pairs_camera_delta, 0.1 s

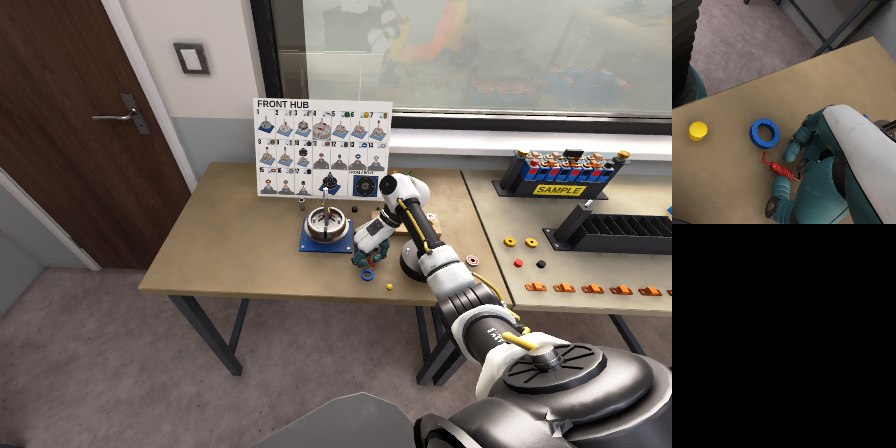R 92 107 798, 2 72 69, -92 28 -26, 7, tips 17 31 107, 18 63 108, 6 44 74, -10 40 66, -22 39 59. Base. Head -27 46. Camera 653, 0 -68 -73

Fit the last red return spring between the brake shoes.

position x=+0 y=+0 z=+0 grip=-7 thumb thumb_x=+0 thumb_y=+5 thumb_z=+0 index index_x=+1 index_y=-5 index_z=+0 middle middle_x=+0 middle_y=+0 middle_z=+0 ring ring_x=+0 ring_y=+0 ring_z=+0 little little_x=+0 little_y=+0 little_z=+0 | base forward=+0 left=+0 turn_left=+0.0
